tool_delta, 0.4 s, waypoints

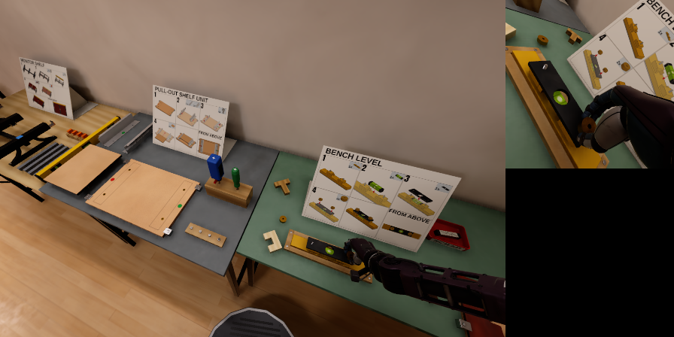R 319 698 211, -1 100 0, 0 0 100, 19, tips 10 23 104, 20 53 104, 5 56 104, -9 36 47, -18 35 43. Base. Camera 1586, 0 77 64, 100 0 0

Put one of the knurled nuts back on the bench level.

R500501500500499602485t502511497i500497500m500495499r500500500l501499501 B500501500
